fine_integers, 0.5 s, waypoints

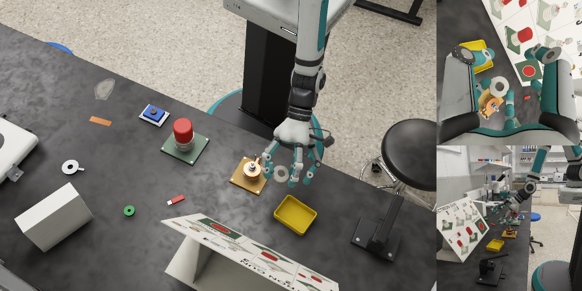R 504 349 177, 66 26 -70, 37 -93 1, 87, tips 0 -54 147, 52 -16 146, 32 44 146, -26 38 147, -44 -16 148. Base. Camera 1033 537 1153, -43 -33 -84, -60 80 -1
50395,34946,17698,-27292,-5396,-11433,8689,0,-5397,14685,5179,-1645,14636,3179,4366,14624,-2598,3838,14745,-4359,-1575,14772,0,0,0

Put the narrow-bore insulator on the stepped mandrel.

49399,24459,15495,-26375,681,-12392,8505,0,-5411,14686,5193,-1626,14647,3148,4337,14631,-2635,3391,14679,-4104,-1185,14666,2,7,1
